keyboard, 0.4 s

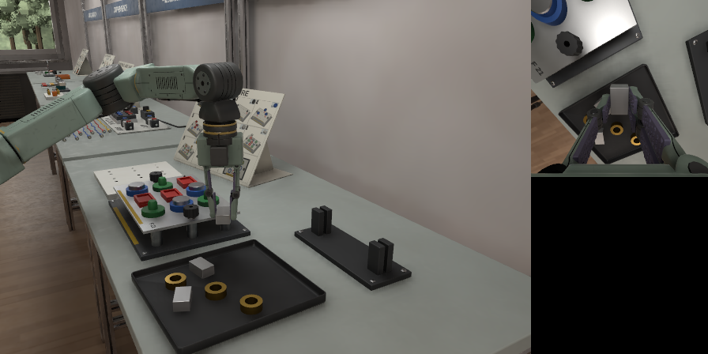R -85 333 821, 1 100 0, 100 0 2, 27. Base. Camera 1305, 0 31 95, 100 0 0

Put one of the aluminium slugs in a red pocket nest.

> a34 r10 w79 q7 x11
